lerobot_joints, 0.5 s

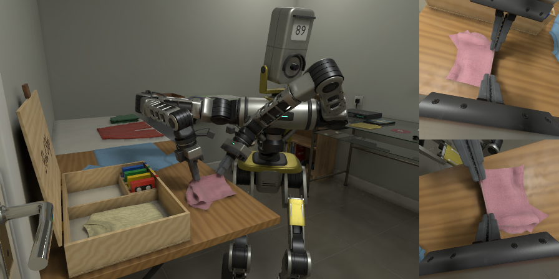R joints 124 78 -122 125 -70 84 -81, 309 -277 51, -14 20 -97, 81 58 0, 2. L joints 125 -18 -109 118 -125 49 107, 255 -201 53, 40 -54 -74, -81 -58 -1, 2. Torso joints 258. Base. Camera 1157 -111 423, -95 -13 -27, -14 99 1
{"right_j1.pos": 123.8, "right_j2.pos": 77.7, "right_j3.pos": -122.4, "right_j4.pos": 125.2, "right_j5.pos": -69.9, "right_j6.pos": 84.4, "right_j7.pos": -81.2, "right_grip.pos": 2, "left_j1.pos": 125.3, "left_j2.pos": -18.1, "left_j3.pos": -108.7, "left_j4.pos": 118.3, "left_j5.pos": -125.2, "left_j6.pos": 48.7, "left_j7.pos": 106.9, "left_grip.pos": 2, "t1.pos": 257.8, "forward.pos": 0.0, "left.pos": 0.0, "turn_left.pos": 0.0}

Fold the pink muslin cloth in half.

{"right_j1.pos": 123.6, "right_j2.pos": 85.2, "right_j3.pos": -123.9, "right_j4.pos": 129.1, "right_j5.pos": -74.1, "right_j6.pos": 86.3, "right_j7.pos": -83.0, "right_grip.pos": 4, "left_j1.pos": 116.2, "left_j2.pos": -22.3, "left_j3.pos": -106.1, "left_j4.pos": 116.1, "left_j5.pos": -127.7, "left_j6.pos": 57.8, "left_j7.pos": 105.2, "left_grip.pos": 0, "t1.pos": 258.0, "forward.pos": 0.1, "left.pos": 0.0, "turn_left.pos": 0.0}
